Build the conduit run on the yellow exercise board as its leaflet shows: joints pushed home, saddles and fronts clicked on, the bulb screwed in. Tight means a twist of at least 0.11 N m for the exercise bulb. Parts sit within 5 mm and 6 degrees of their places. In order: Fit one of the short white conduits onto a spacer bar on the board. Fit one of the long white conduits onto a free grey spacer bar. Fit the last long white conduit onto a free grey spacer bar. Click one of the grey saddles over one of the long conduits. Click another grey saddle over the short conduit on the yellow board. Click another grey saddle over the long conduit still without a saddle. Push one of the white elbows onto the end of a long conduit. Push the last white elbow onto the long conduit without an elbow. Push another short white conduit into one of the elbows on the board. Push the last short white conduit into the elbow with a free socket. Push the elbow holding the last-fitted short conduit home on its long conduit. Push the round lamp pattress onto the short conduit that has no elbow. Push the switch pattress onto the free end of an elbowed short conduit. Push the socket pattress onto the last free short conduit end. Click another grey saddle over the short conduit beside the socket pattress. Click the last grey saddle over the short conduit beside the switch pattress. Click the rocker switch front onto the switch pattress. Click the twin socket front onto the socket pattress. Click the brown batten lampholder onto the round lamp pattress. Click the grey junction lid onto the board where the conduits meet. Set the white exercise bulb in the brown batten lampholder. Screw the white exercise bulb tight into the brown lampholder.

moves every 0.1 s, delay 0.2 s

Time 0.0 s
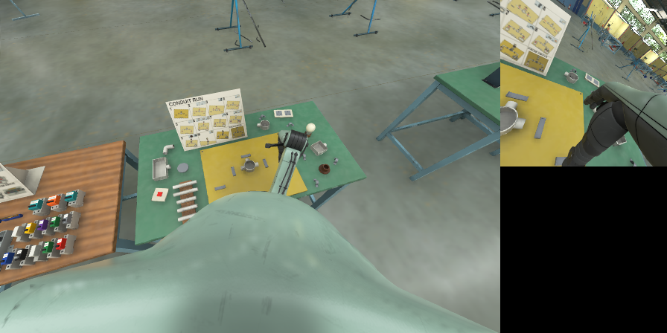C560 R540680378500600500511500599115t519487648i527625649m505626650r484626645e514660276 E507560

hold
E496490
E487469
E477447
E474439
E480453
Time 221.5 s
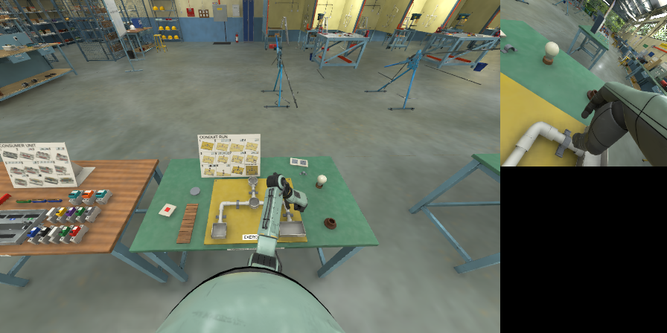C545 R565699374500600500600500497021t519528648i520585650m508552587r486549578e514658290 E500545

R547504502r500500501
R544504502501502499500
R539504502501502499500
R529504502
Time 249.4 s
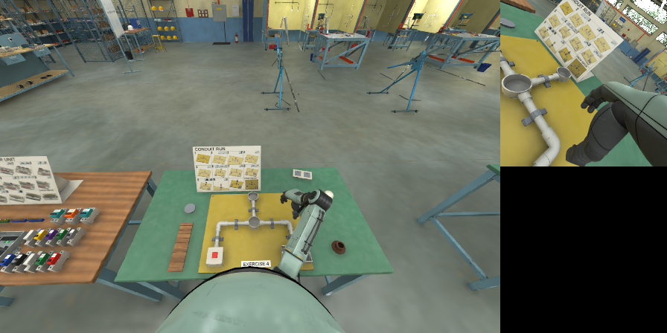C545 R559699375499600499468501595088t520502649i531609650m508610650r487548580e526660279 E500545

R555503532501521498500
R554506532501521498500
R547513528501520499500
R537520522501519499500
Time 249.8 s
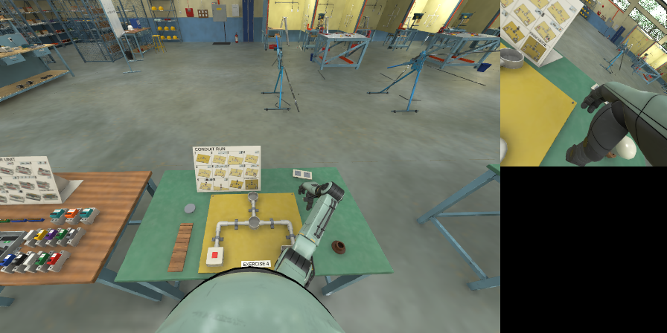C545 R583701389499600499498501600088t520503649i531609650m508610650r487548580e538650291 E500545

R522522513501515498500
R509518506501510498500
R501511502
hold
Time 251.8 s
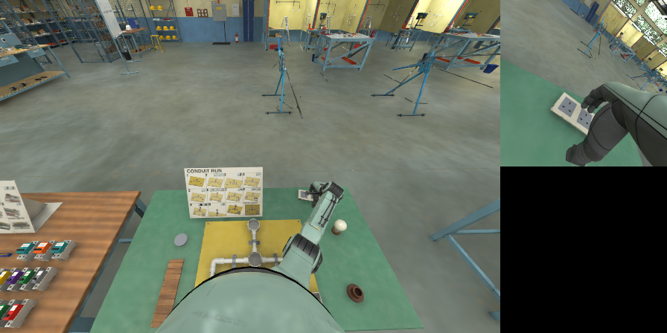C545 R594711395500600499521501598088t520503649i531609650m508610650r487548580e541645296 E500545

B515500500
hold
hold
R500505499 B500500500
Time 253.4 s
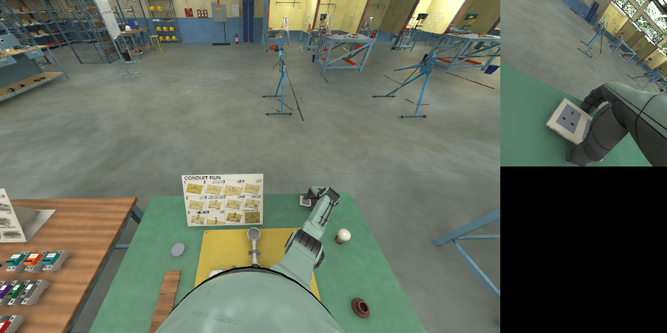C545 R595721396500600500521500598087t520503649i531609650m508609650r487548580e543642299 E500545

Rt500505500i500496500m500495500
Rt500505500i500496500m500495500
Rt500505500i500496500m500495500
Rt500505500i500496500m500495500
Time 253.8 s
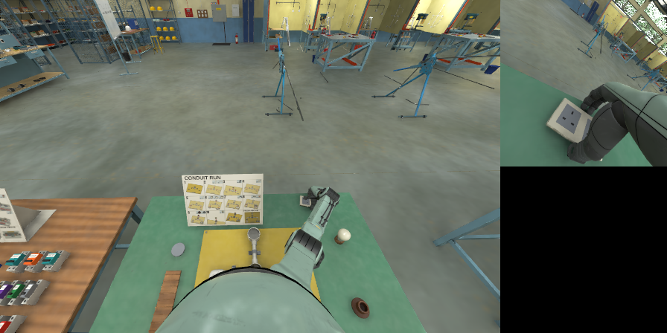C545 R595721396500600500521500598075t520509649i530604650m508603650r487548580e543642299 E500545

Rt500499500i500496500m500501500
Rt500505500i500499500m500498500
Rt500514500i500495500m500494499r500500497
Rt501524498i499491499m500489498r500500496
Rt501524497i499490499m500489498
Rt501524497i499488499m500487498r500500496
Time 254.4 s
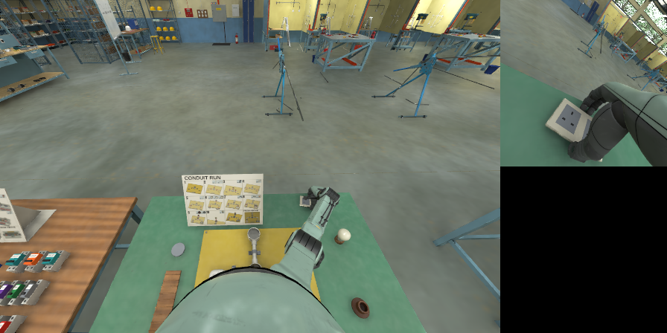C545 R595721396500600500521500598071t520512649i531601650m508601650r487548578e543642299 E500545

hold
Rr500500497
R500499500r500501497
R500496500
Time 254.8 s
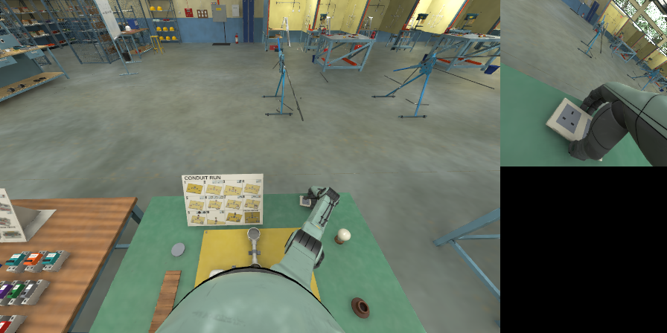C545 R595721396500600500521500598069t520513649i530601650m508601650r487548573e543642299 E500545

R499489500r500501497
R499479500
R500465500501498500500t501524497r500501497
R499456497501497500500
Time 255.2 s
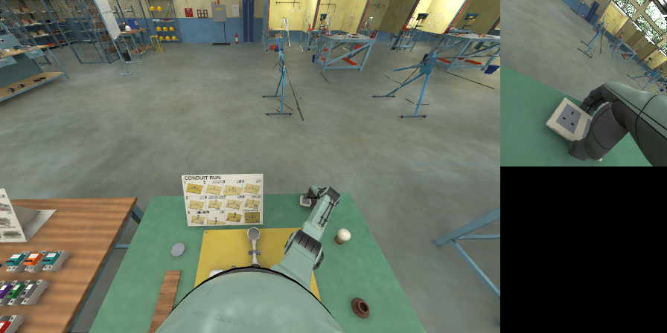C545 R594718396500600500521500598069t520513649i530601650m508601650r487550570e542644298 E500545

R494463487500497500500
R488475476499496500500r500502499
R484483469499496501500
R480488462499496501500
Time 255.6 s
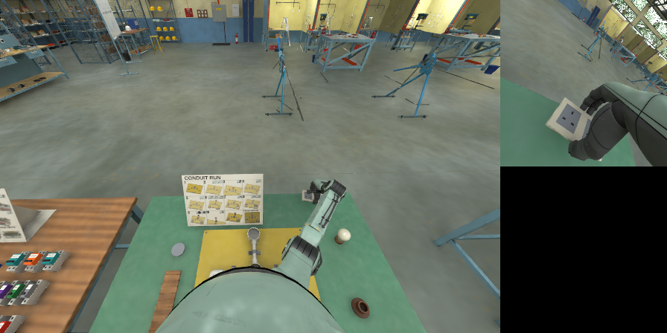C545 R593702392501600501517499598069t520513649i530601650m508601650r487550568e539649292 E500545

R477494456499496501500
R476499452499496501500
R475501451499496501500
R475503451499496501500
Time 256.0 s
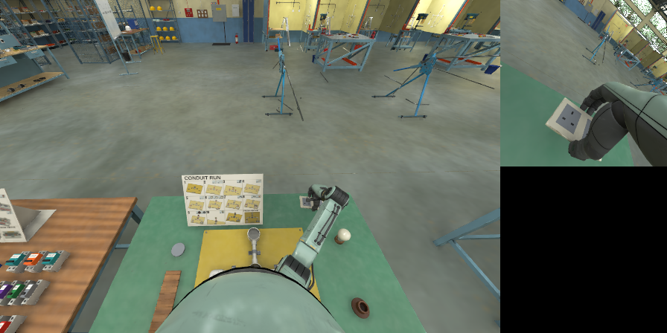C545 R584697375501600501512499599069t520513649i530601650m508601650r487552567e530660277 E500545

R475504451499496501500
R475504451499496501500
R475504451499495501500
R475505451498496501500t501516497i500489499m500489499
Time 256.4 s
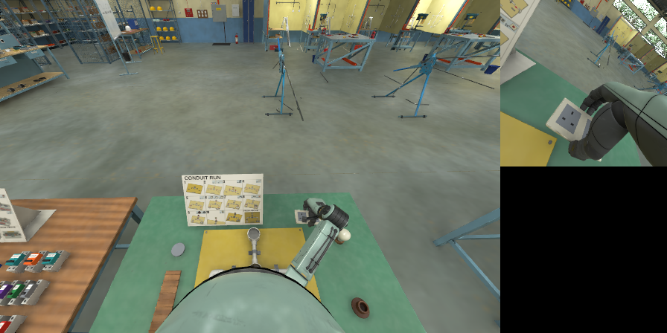C545 R573698353501600501506499600062t520517649i530598650m508598649r487552567e518667260 E500545

R475505452498496501500t501511498i500489499m500490499
R507499515501501500500t499490503i501500501m500501502r500496513
Rt498489503i501501501m500502502
R510499518t498493503i501500501m500500502
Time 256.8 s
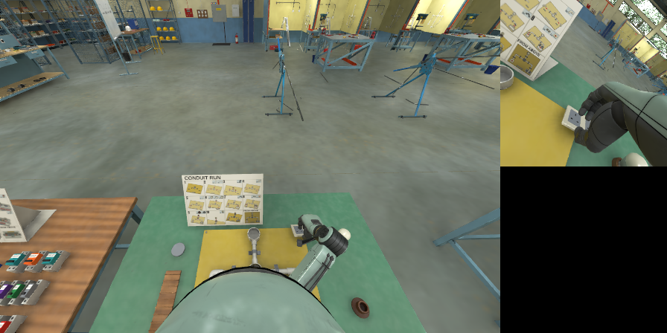C545 R564700335500600501501499600020t521542645i530582648m508581647r487552567e511669253 E500545

hold
Rt500503500i500496500m500496500
Rt500504500i500496500m500495500
Rt500504500i500496500m500495500
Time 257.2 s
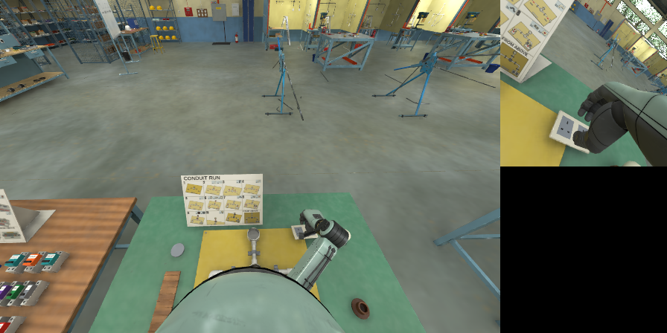C545 R568699343500600501503499600030t519533648i531582650m508582650r487548580e513668255 E500545

Ri500496500m500495500
Rt500503500i500496500m500495500
Rt500503500i500496500m500495500
Rt500503500i500496500m500495500
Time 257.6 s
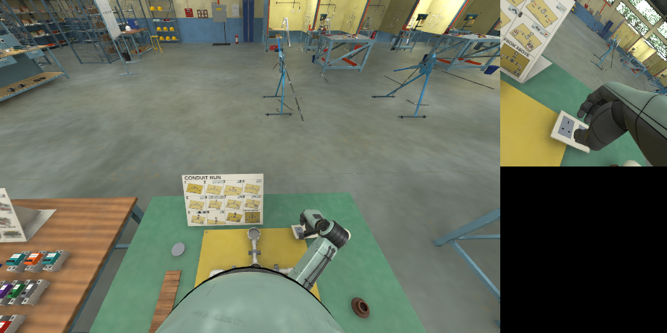C545 R568699343500600502503498600021t519537648i531578650m508576650r487548580e513668255 E500545

Rt500503500i500496500m500495500
Rt500503500i500495500m500495500
Rt500503500i500495500m500495500
Rt500504500i500495500m500495500
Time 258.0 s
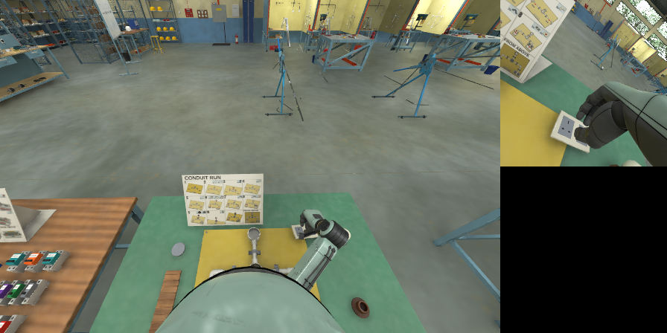C545 R568699344501600502503498600012t520541648i531573650m508570650r487548580e514668255 E500545

Ri500495500m500495500
Rt500504500i500495500m500495500
Rt500504500i500495500m500497500
R501496501500499501500t500497500i500505500m500507500
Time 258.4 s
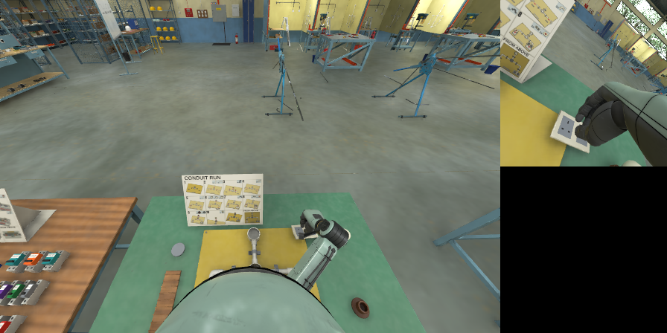C545 R568699344500600502503498600001t520545648i531566650m508564650r487548580e514668255 E500545

R502488501500497502500t500492500i500510500m500512500
R509488505500495505500t500488500i500514500m500514500
R519500511500492508500t500488500i500512500m500513500
R523517513500490509500t500488500i500511500m500512500
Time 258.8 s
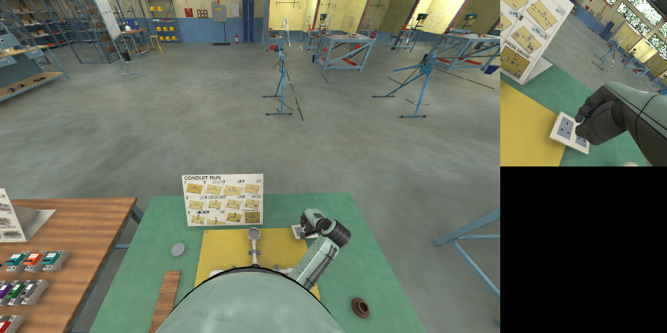C545 R569696344498600502500498600010t520542648i531571650m508571650r487548580e518667258 E500545

R516533509500490509500t500488500i500511500m500511500
R507537503500493507500t500488500i500511500m500511500
R501529500500496504500t500488500i500511500m500511500
R499517499t500489500i500511500m500511500
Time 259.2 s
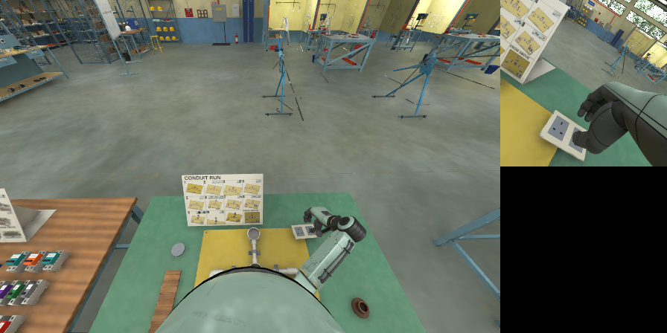C545 R576705348484599500486498599040t520527649i531586650m508586650r487548580e528663265 E500545

R500507499t500489500i500511500m500511500
R500502500t500489500i500511500m500511500
Rt500488500i500511500m500511500
Rt500491500i500508500m500508500
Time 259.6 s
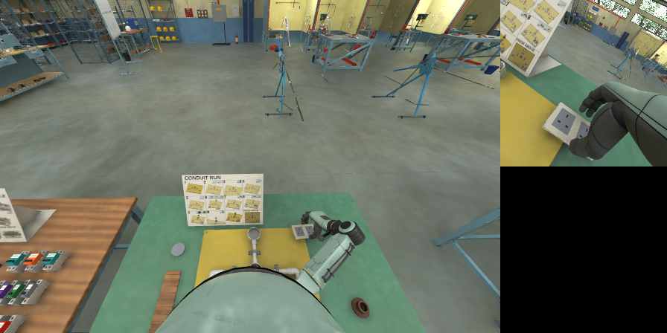C545 R576712348482598500484497599067t520513649i531600650m508600650r487548580e529663266 E500545

hold
hold
R503492500
R508485500
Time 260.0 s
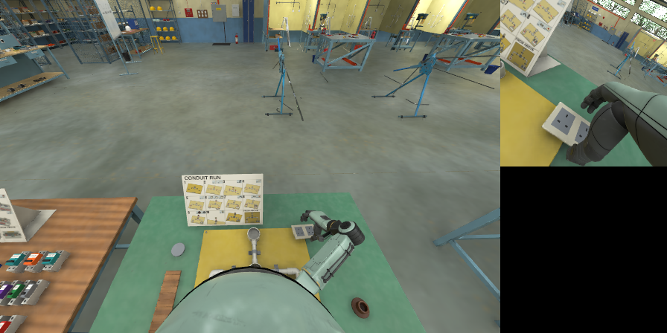C545 R576712348482598500484497599087t520503649i531609650m508609650r487548580e529663266 E500545

R522484499
R535488498
R542494498
R541501498
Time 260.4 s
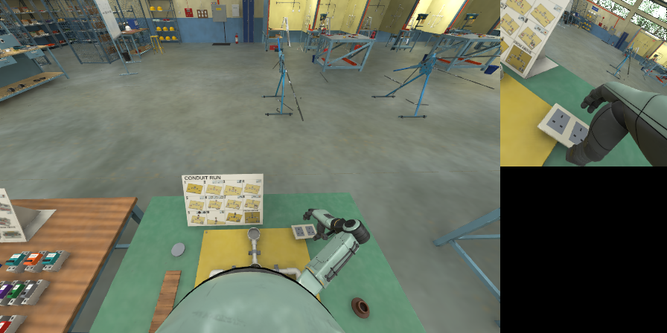C545 R583706348483598500484497599088t520502649i531609650m508609650r487548580e536660269 E500545

R531504498
R520503499
R509501499
hold
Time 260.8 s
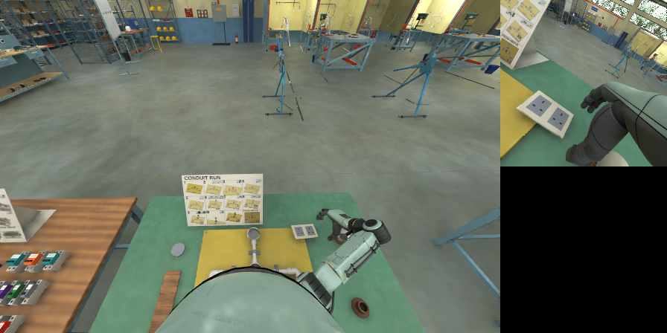C545 R598706347482598500484497599088t520502649i531609650m508609650r487548580e546654272 E500545

hold
hold
R492502501
R482504502
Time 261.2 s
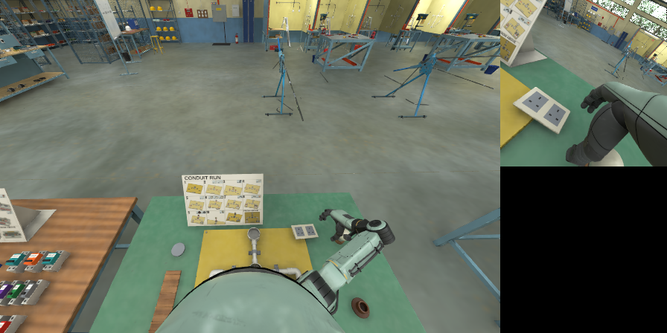C545 R600706347482598500484497599088t520502649i531609650m508609650r487548580e547654272 E500545

R472505503499500500500
R465506503
R463508503499500500500
R465510503
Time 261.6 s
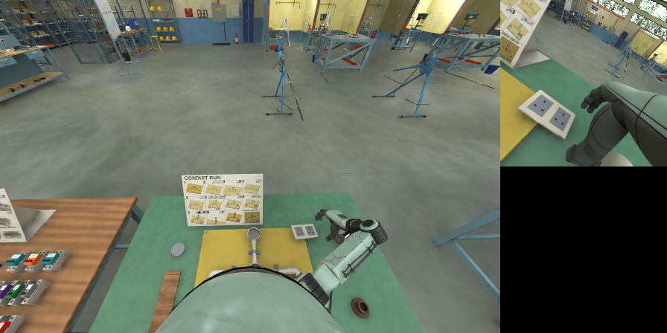C545 R591708348483598499484498599088t520502649i531609650m508609650r487548580e539659270 E500545

R473516503
R483522501
R491520500
R496514500
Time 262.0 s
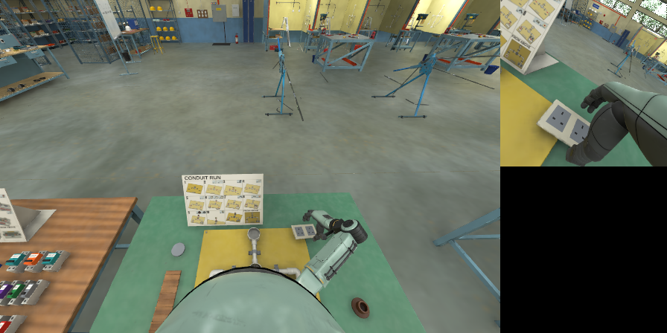C545 R577714349483598498484499599088t520502649i531609650m508609650r487548580e530663267 E500545

R499507500
hold
hold
hold
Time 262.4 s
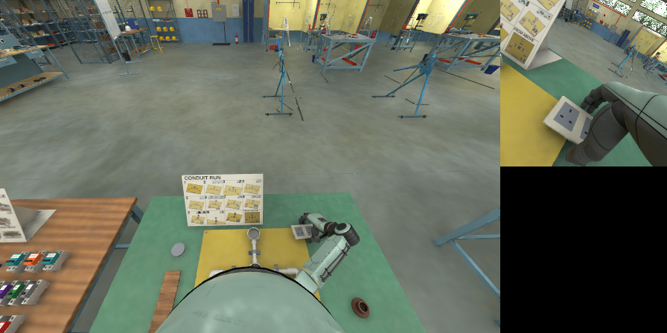C545 R576720349482598498484499599088t520502649i531609650m508609650r487548580e529663266 E500545

Rt500504500i500497500m500497500
Rt500506500i500496500m500495500
Rt500506500i500496500m500495500
Rt500505500i500496500m500495500
Rt500505500i500496500m500495500
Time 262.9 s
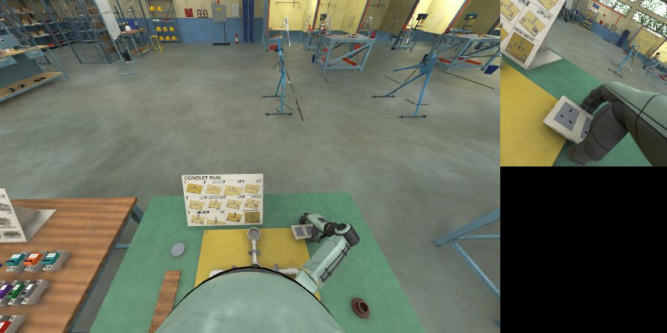C545 R576719349482598498484499599079t520507649i531606650m508605650r487548580e529663266 E500545

Rt500505500i500495500m500495500
Rt499500500i500495500m500499500
Rt500501500i499500500
Rt500510500i499497500m500496499r500500498
Rt501520499i499493500m500491499r500500496
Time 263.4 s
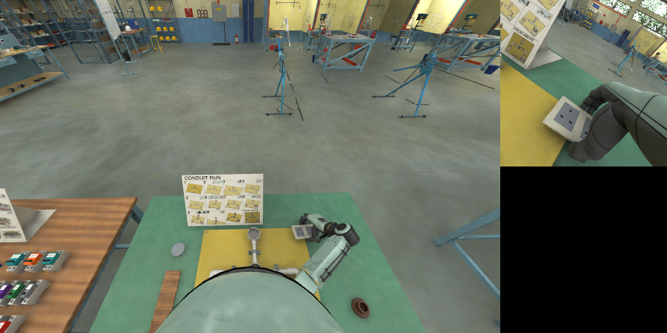C545 R576719349482598498484499599073t519509649i531601650m508602650r487548580e529663266 E500545

Rt502525497i500489499m500488498
Rr500500496
Rt501524497i499487499m500487498r500500497
Rr500500497
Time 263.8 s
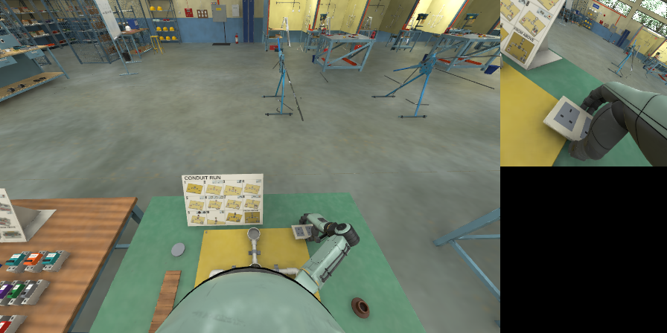C545 R576719349482598498484499599069t520513649i531601650m508601650r487548576e529663266 E500545

Rr500501497
Rm499487498r500501497
hold
Rr500501497
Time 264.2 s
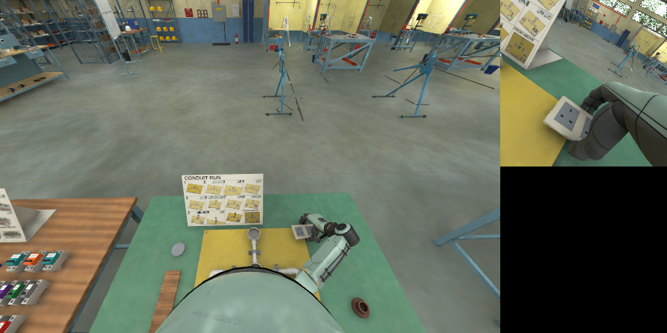C545 R576719349482598498484499599069t520513649i530601650m508601650r487549572e529663266 E500545

hold
hold
R500499500r500501498
R500496500
R500489500
